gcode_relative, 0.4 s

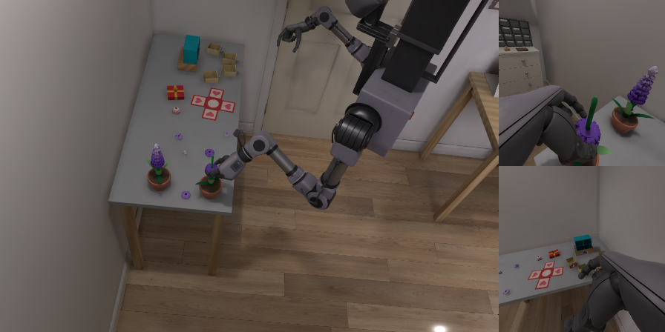R 551 -357 1003, -8 64 -77, 100 3 -8, 45, tips 15 5 124, 24 87 126, 5 44 74, -11 40 66, -27 37 59. L 447 396 936, 64 2 -77, 11 -99 7, 30, tips 16 -14 125, 23 -73 125, 5 -45 63, -12 -43 56, -28 -40 51. Base. Camera -53 1222 2296, 23 -55 -80, -84 -53 11

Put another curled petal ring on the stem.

T1 G91 G1 X0.0 Y0.0 Z0.0 A0.0 B0.0 C0.0 S44.9
T2 G91 G1 X-0.5 Y-0.4 Z1.6 A0.0 B0.0 C0.0 S32.8
T2 M100 (thumb) -1.0 8.3 1.0
T2 M100 (index) 0.1 -8.5 1.2
